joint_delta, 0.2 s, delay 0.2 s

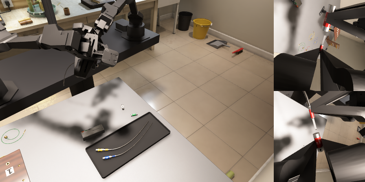R joints 26 40 38 39 106 5, 464 -137 252, -37 49 -79, -39 69 61, 9. L joints 57 39 51 24 31 -113, 407 -150 255, 28 -83 -48, 24 -42 87, 3. Camera 1002 -445 659, -53 52 -67, 70 72 1

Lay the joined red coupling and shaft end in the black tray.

R500500500500500500495 L495500502508499490497
